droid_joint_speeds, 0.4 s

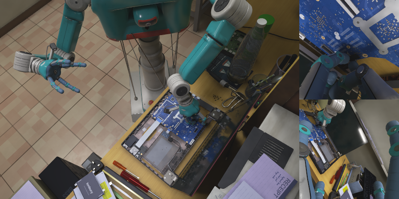R joints 19 32 28 118 104 -80 41, 433 -288 260, 43 90 -7, 88 -41 24, 126, tips 0 -73 123, 72 0 123, 0 72 123, -72 0 123. L joints 109 26 -121 81 -88 60 -58, 566 155 28, 30 31 -90, -62 -65 -43, 0, tips 0 -23 85, 8 0 123, 0 -36 123, -8 0 123. Torso joints 346. Camera 891 16 870, -47 -5 -88, 9 99 -10

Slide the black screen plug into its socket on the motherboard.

[0.00, 0.00, 0.00, 0.00, 0.00, 0.00, 0.00, 0.00, 0.000, 0.000, 0.000, 0.000, 0.000, 0.000, 0.000, 0.000, 0.000, 0.000, 0.000, 0.000, 0.02, 0.01, 0.03, -0.06, 0.05, 0.03, -0.11, 1.00, 0.000, 0.000, 0.000, 0.000, 0.000, 0.000, 0.000, 0.000, 0.000, 0.000, 0.000, 0.000, 0.000]
